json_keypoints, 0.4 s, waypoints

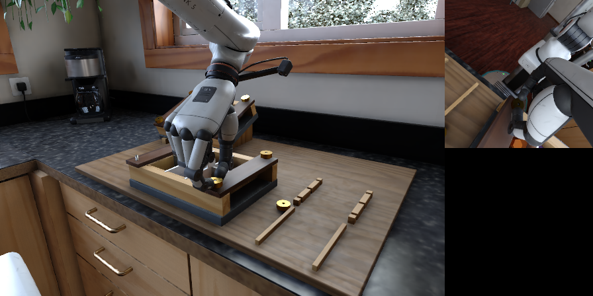R 478 -9 89, 0 -1 -100, -97 -25 0, 7, tips 24 46 154, 25 87 156, 9 62 91, -14 58 81, -31 59 74. Base. Camera 147 -382 334, 65 68 -33, 71 -70 -3
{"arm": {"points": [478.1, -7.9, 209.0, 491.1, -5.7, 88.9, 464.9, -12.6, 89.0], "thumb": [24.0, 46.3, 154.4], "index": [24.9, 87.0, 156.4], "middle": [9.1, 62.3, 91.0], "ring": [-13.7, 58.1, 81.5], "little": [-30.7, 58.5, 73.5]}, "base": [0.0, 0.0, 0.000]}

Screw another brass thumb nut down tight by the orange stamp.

{"arm": {"points": [480.6, -9.3, 207.1, 488.8, -14.5, 87.1, 471.4, -4.7, 87.2], "thumb": [26.1, 58.7, 148.4], "index": [26.9, 74.9, 150.3], "middle": [9.1, 63.3, 89.9], "ring": [-14.3, 59.2, 80.4], "little": [-30.2, 58.5, 73.3]}, "base": [0.5, 0.0, 0.000]}
